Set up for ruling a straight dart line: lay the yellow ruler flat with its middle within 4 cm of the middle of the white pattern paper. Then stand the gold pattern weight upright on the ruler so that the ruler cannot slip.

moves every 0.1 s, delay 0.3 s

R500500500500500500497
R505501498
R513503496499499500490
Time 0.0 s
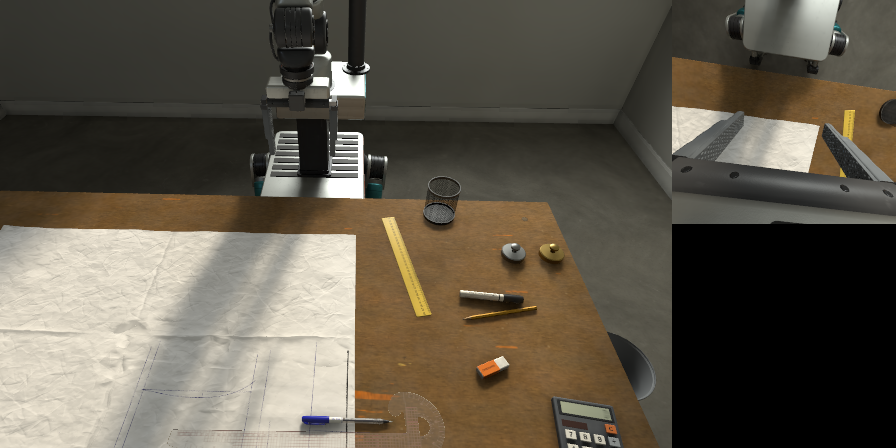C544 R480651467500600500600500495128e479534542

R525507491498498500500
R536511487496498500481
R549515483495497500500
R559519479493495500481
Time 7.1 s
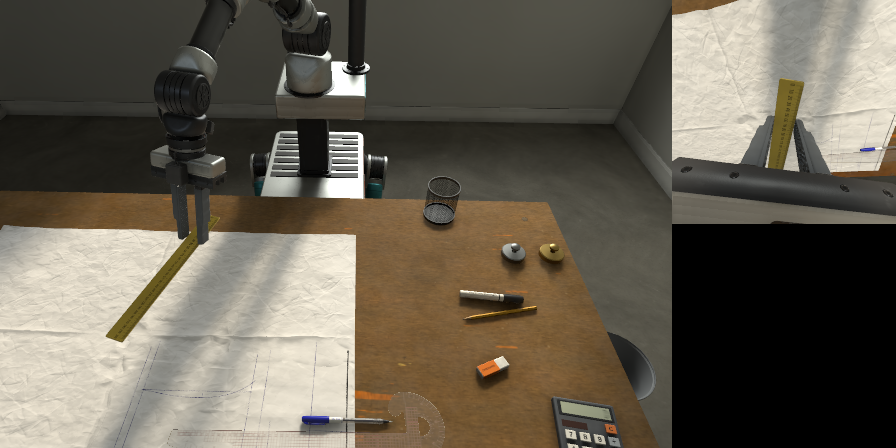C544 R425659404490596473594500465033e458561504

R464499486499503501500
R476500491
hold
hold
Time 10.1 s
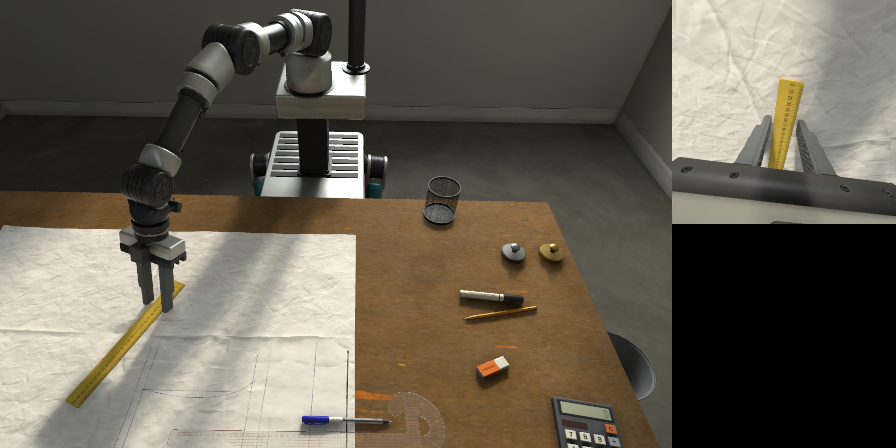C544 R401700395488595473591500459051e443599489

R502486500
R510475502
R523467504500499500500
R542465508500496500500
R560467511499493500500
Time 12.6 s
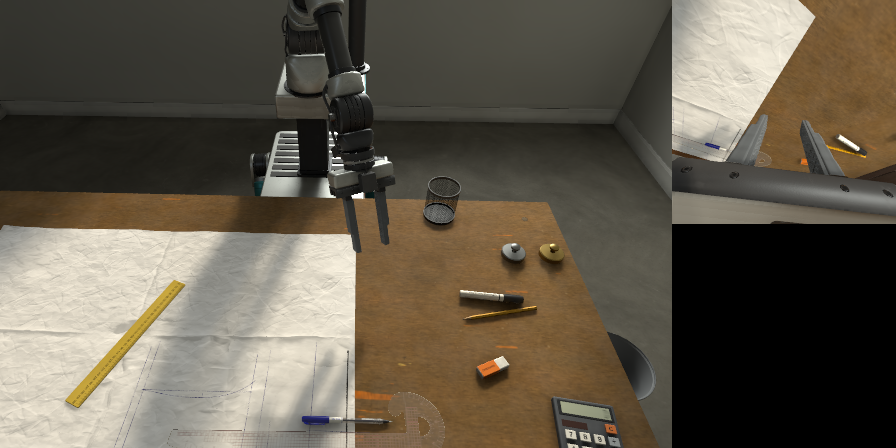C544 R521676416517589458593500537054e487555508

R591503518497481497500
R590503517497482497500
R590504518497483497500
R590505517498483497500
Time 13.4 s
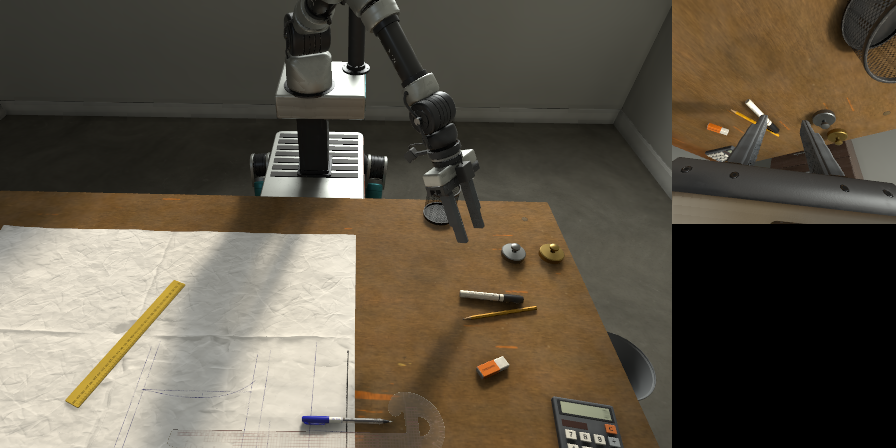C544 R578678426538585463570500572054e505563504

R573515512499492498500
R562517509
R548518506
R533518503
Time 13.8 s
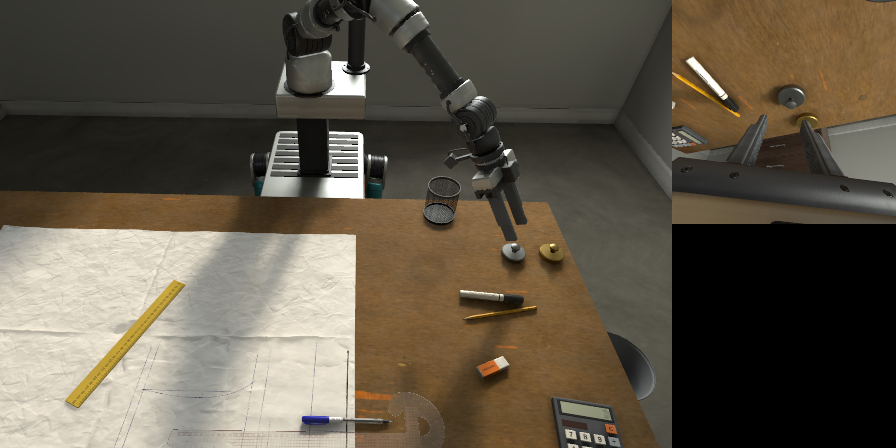C544 R605681430545584468558500581054e517574501

R521514501
R510509500
hold
hold
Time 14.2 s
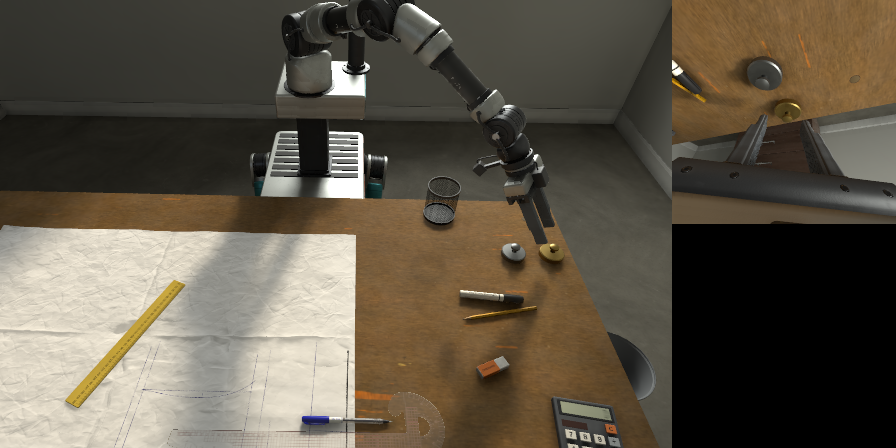C544 R622686432547583470555500583054e527585501

hold
R505510495
R510518491
R512521491
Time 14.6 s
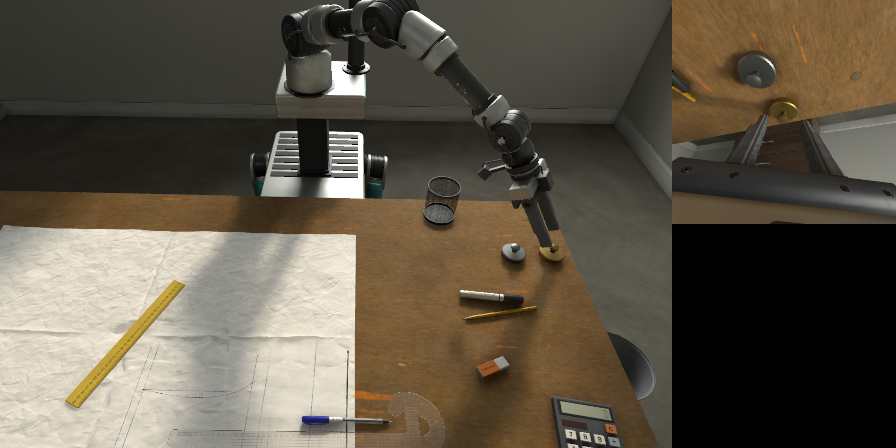C544 R625688432547583469555500583054e529588501

R510517493
R506510496
R504507498
hold
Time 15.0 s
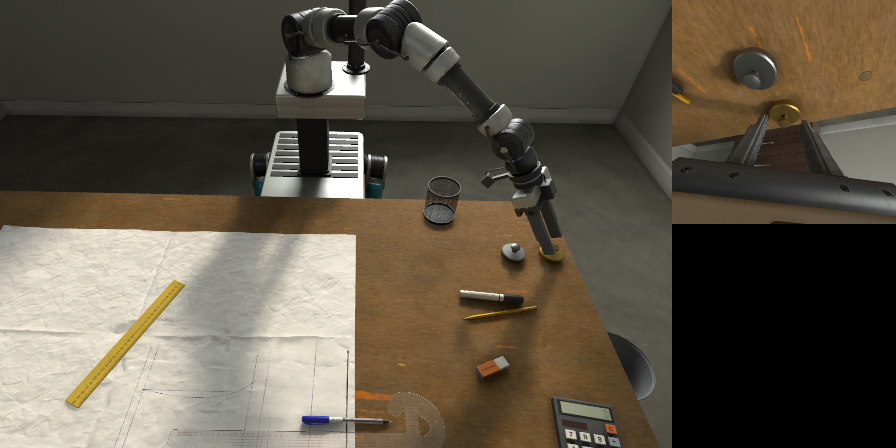C544 R627693430547583469555500583054e531593500

hold
hold
R500500499499500500460
R500500499500500500460
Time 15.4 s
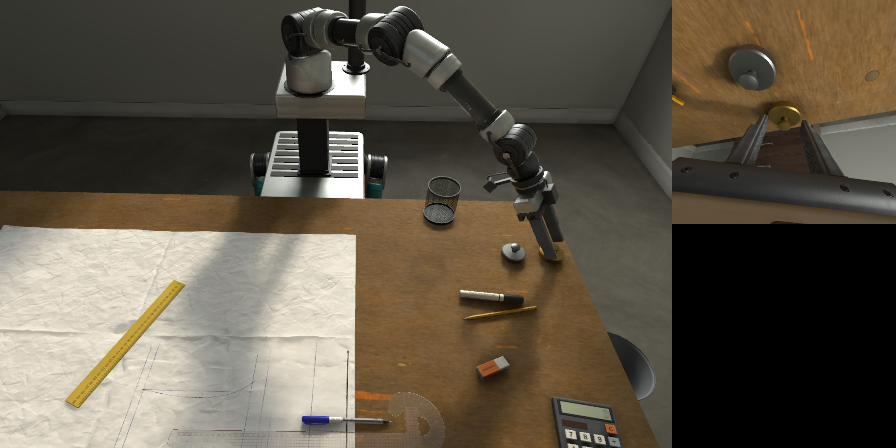C544 R628695429547583469555500583054e533597500

R500500499500500500460
R500500500500500500474
hold
hold
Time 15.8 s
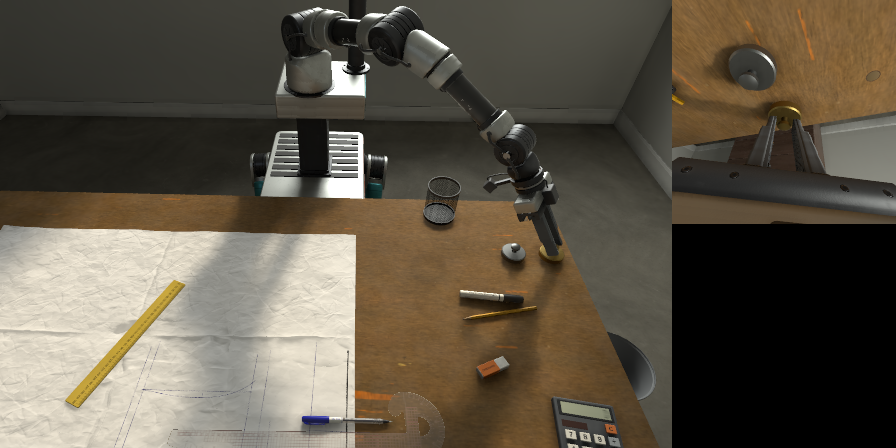C544 R628695429547583469555500583020e533597500

R500499500
R500495500
R500489500
R500479500
R500472499
R500470500
R500473500
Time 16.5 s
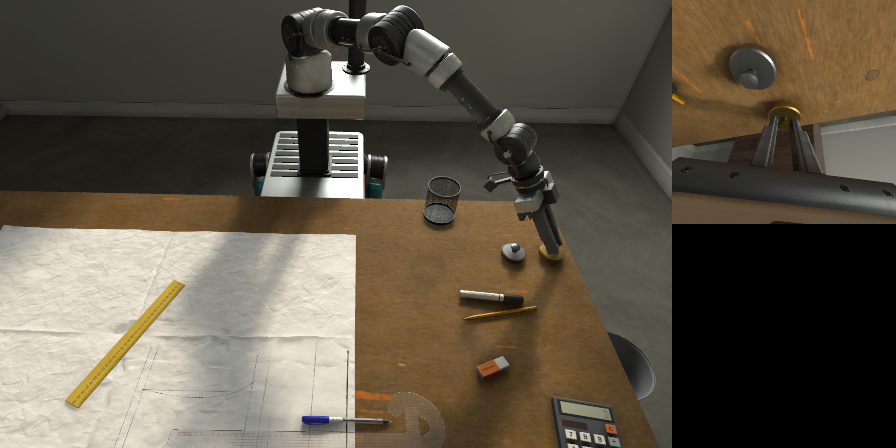C544 R628694429547583469555500583020e533597500

R500481501
R500489500
hold
hold
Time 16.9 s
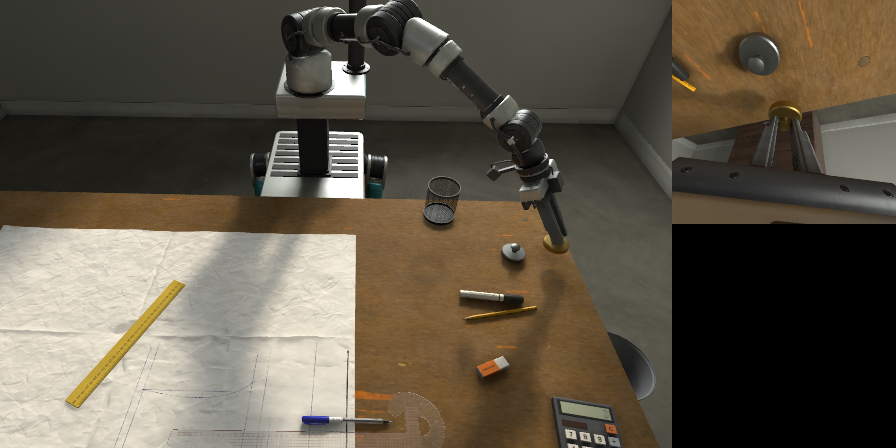C544 R628686429547583469555500583020e532592501

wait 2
R495491499500501500500
R488483497500502500500
R474476494500504500500
R460473490500505500500
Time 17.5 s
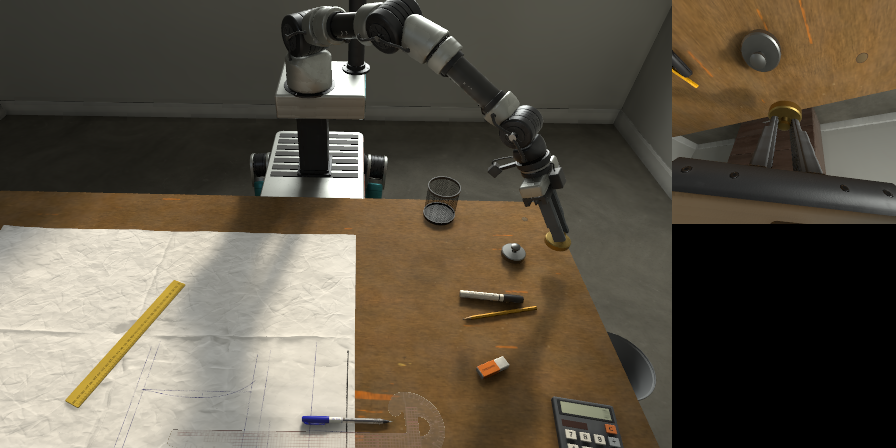C544 R628684429547583469555500583020e531590501

R443475486500507500500
R429476483500509500500
R420480481500511500500
R416483481500513500500
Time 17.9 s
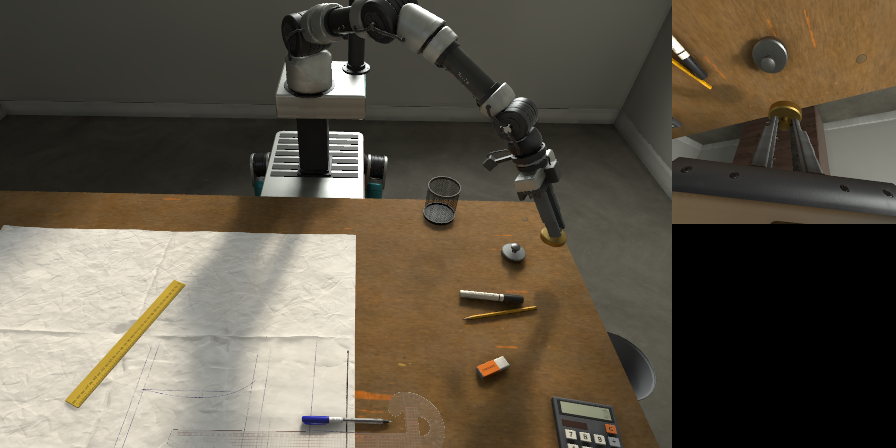C544 R622679428546583468558500582020e527584502

R415486480500514500500
R415489480500515500500
R414491480500516500500
R413493480500517500500
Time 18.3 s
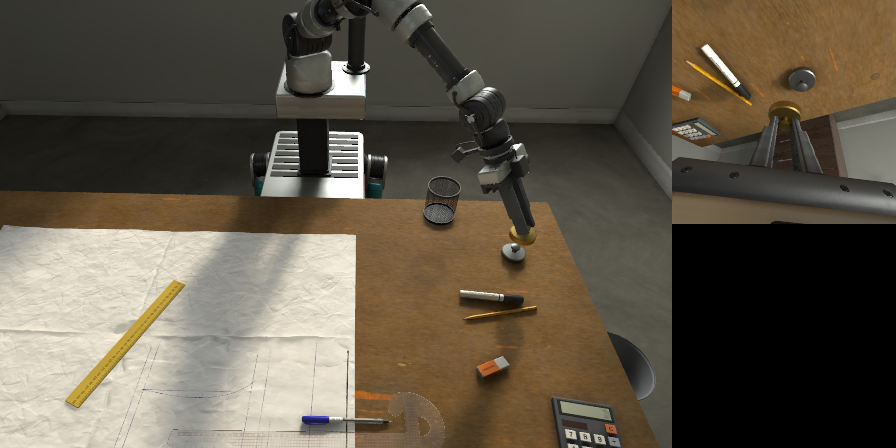C544 R599672422542583463566500575020e514570503

R413493480500517500500
R412495480500518501500
R412496480500518501500
R413497480500518500500
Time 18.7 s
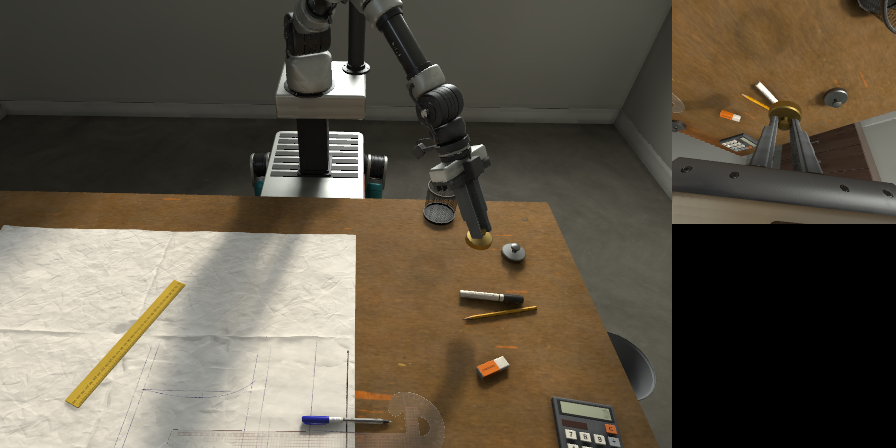C544 R573669416536582456578500563020e503561505

R413497480500519500500
R412499480500519500500
R413499480500519500500
R412500481500519500500
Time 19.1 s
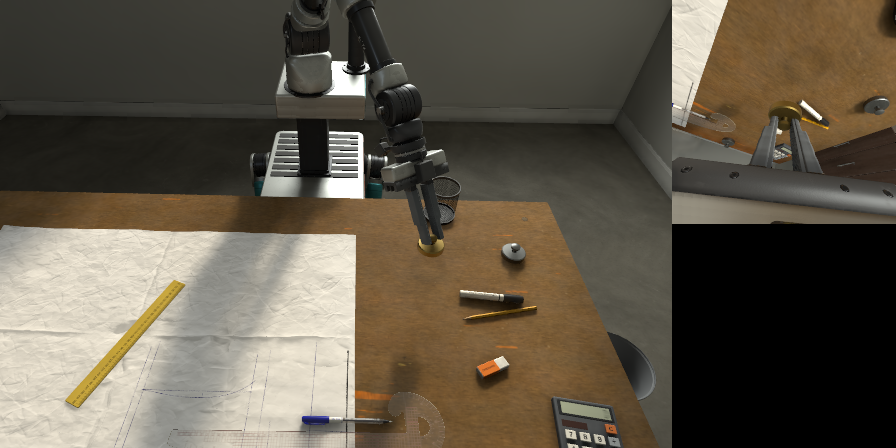C544 R546668410527582450588500547020e495556508

R412501481500519500500
R412501481500520501500
R412502481500520500500
R412503481500519500500
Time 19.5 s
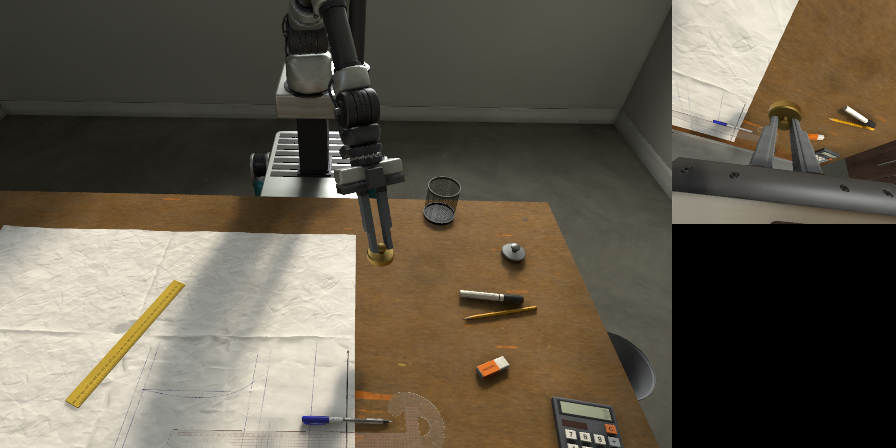C544 R518668404516583446596499528020e487554508

R412504481500518500500
R412504481500518500500
R413505482500518501500
R413506482499517501500
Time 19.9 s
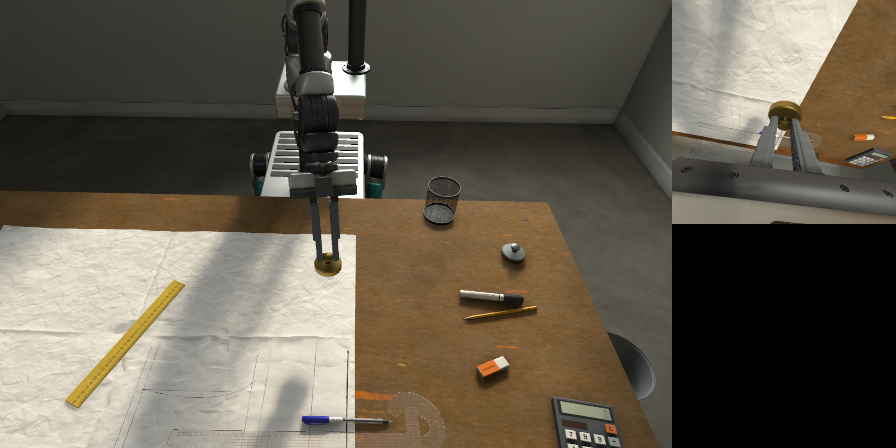C544 R491669398504583444600500507020e481555507

R413507482499516501500
R413508482499516500500
R413509483500515500500
R414510483500514500500
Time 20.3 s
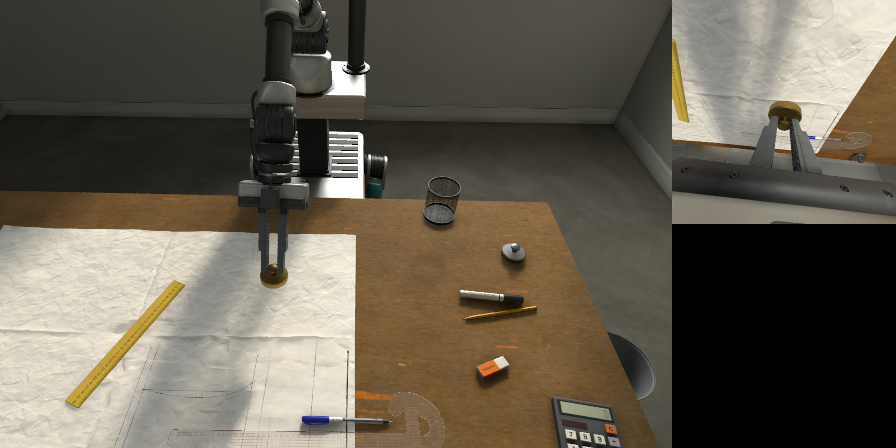C544 R464671393493583445599500488020e474559503

R415513483500513500500
R415516483499512500500
R417519483499510500500
R419523483499508501500
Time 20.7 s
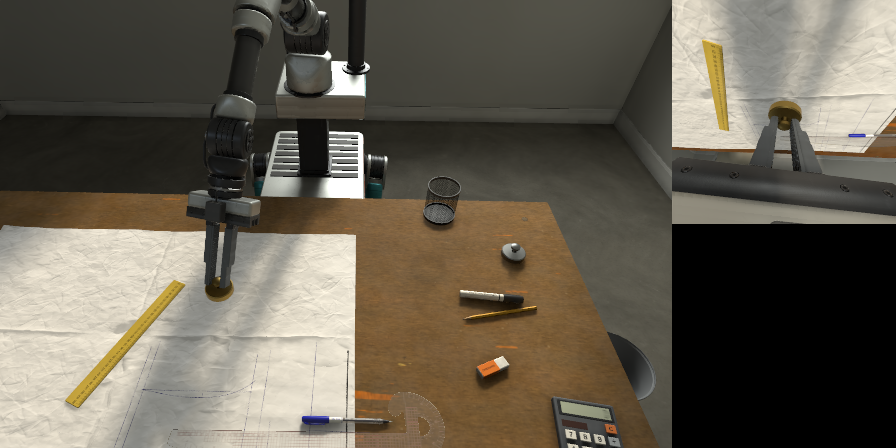C544 R436674387484583447596500472020e465567498

R429528485
R441532488499503501500
R459534492
R475532495
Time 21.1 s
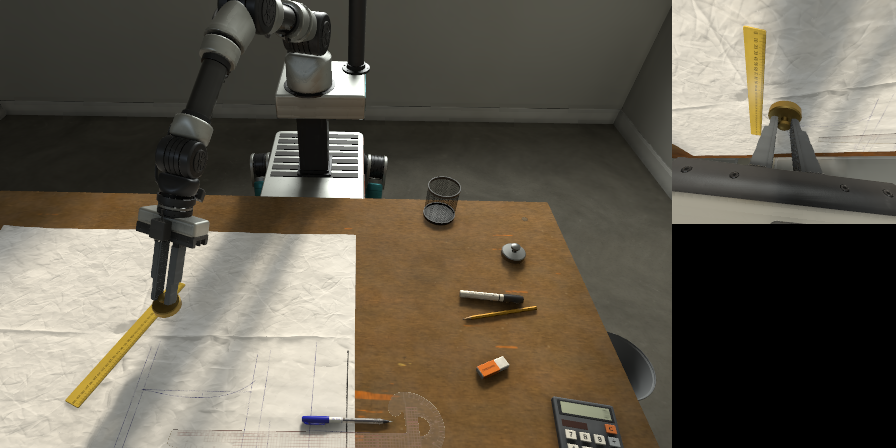C544 R410679382479583449592500461020e453581492

R488526497
R495517498
R499509499
hold
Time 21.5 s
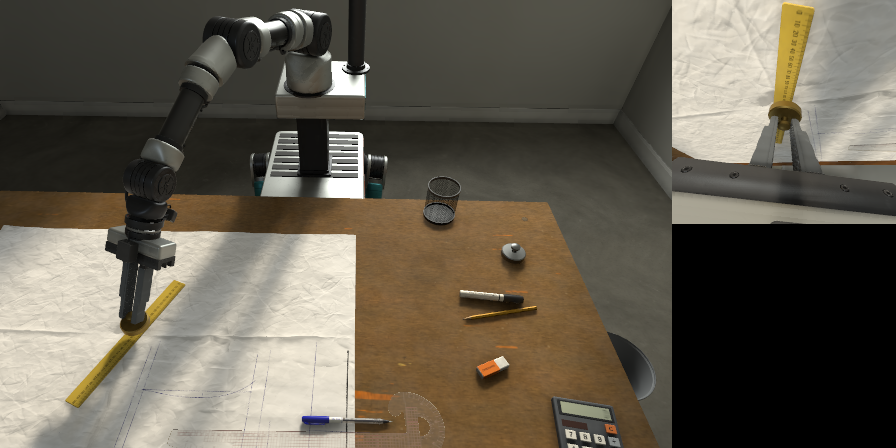C544 R395690379477583449591500458020e444597490

hold
hold
hold
R500501500500500500534
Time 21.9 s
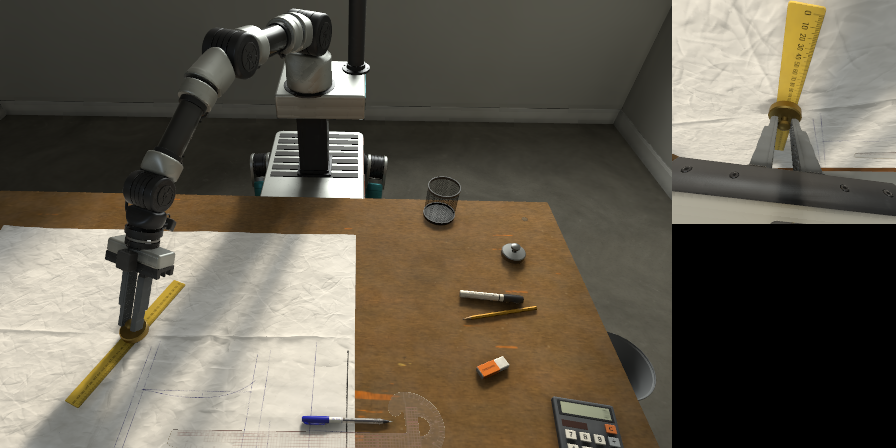C544 R393695378476583449591500458020e443601489

hold
hold
R500501501
R500499501
R502494504
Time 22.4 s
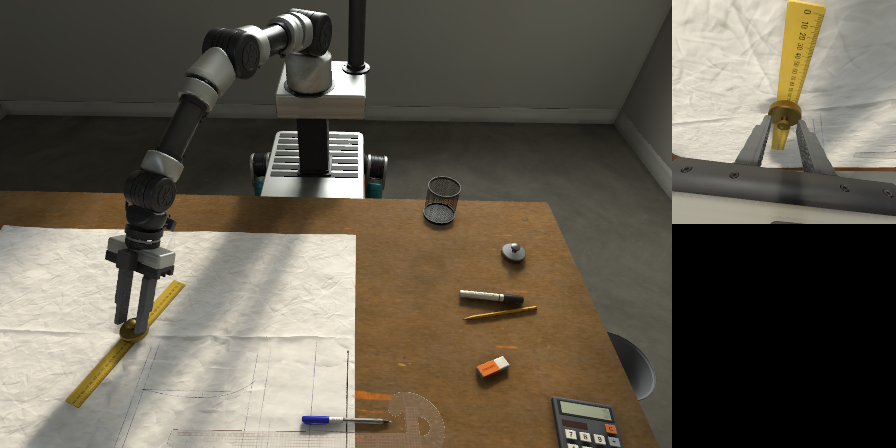C544 R393695378476583449591500458052e443601489

R503487507
R505478512
R507470517
R509462522
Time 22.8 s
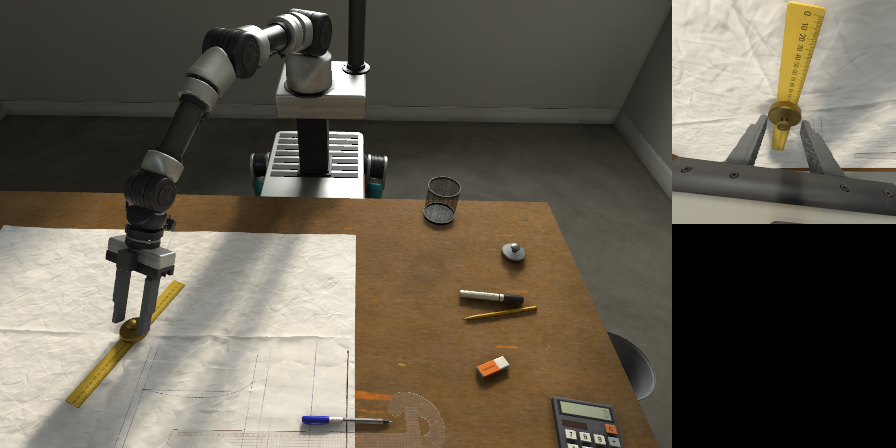C544 R394694379476583449591500458054e443600489

R511456525
R511456525
R510460523
R508468518
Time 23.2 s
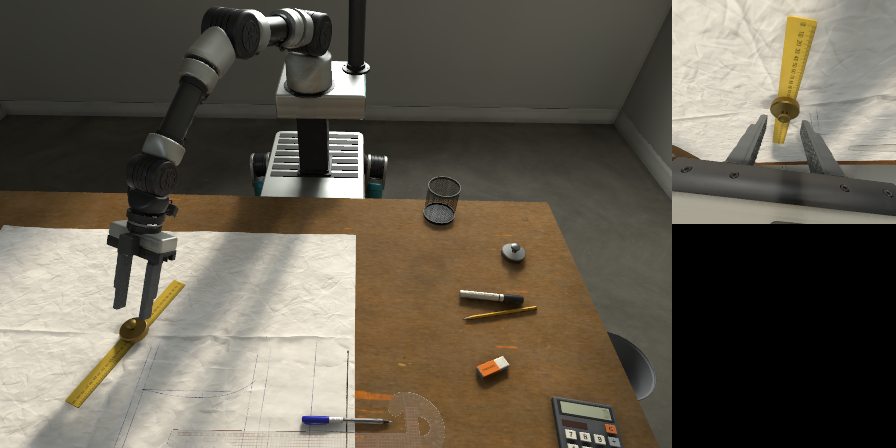C544 R395686383476582448591500458054e445589492

R507475514
R504484509
hold
hold
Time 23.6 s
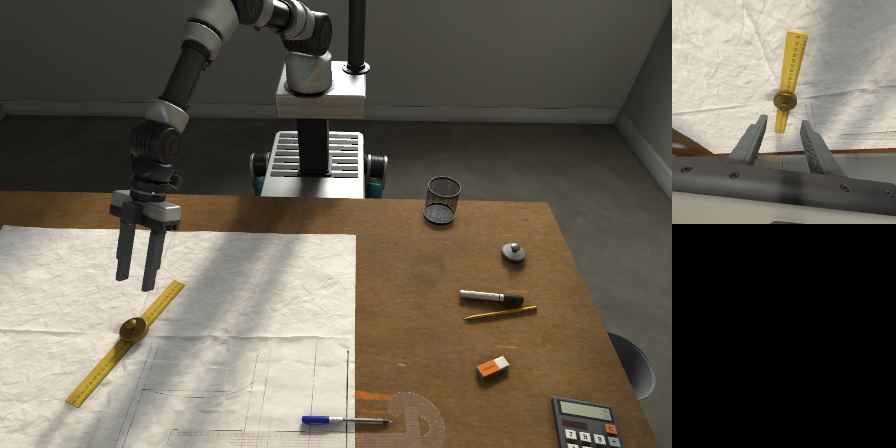C544 R399673390476582448591500458054e447574498

hold
hold
hold
hold
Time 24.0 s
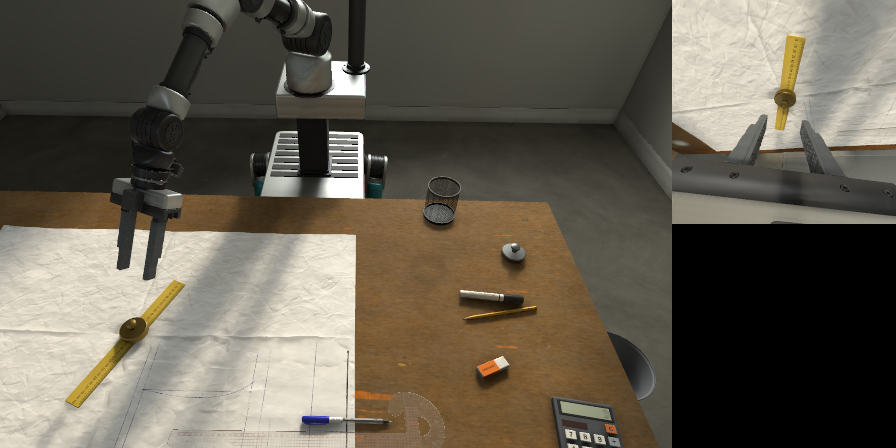C544 R400669393476582449591500458054e448570501

hold
hold
hold
hold
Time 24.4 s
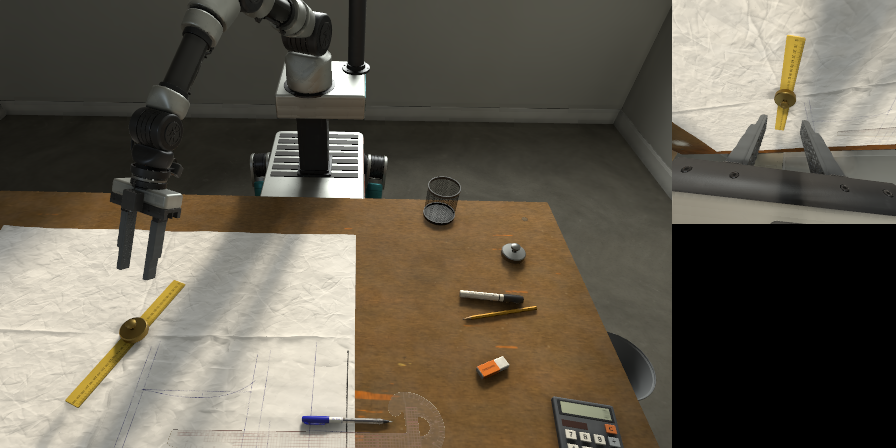C544 R400669393476583449591500458054e448570501

hold
hold
hold
hold
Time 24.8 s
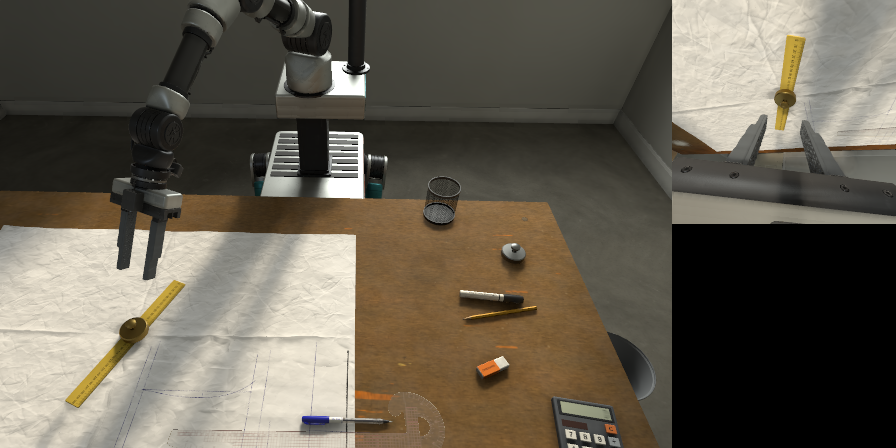C544 R400669393476583449591500458054e448570501

done
